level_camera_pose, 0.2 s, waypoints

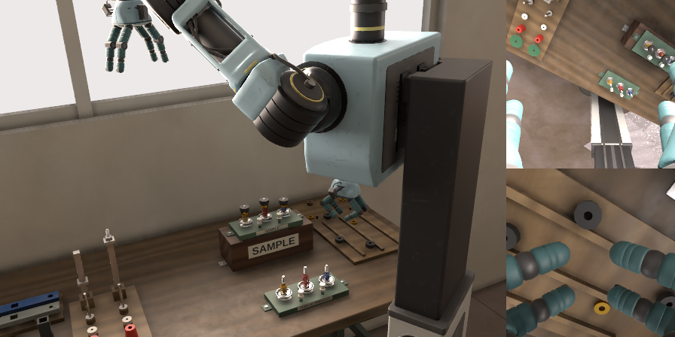R 234 701 1285, -6 100 -7, -80 0 60, 24, tips 19 -20 109, 19 20 109, -19 20 109, -19 -19 109. L -273 171 1114, 0 100 0, 60 0 80, 112, tips 19 66 131, 19 -66 131, -19 -66 131, -19 66 131. Base. Camera 777, -2 37 93, 100 5 0
R559675571494600493420500560024t500500500i500500500m500500500r500500500 L432543528500600500560500580112t500500500i500500500m500500500r500500500 B500500500

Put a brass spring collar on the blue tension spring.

R566676600505600507420500560022t500501500m500499500
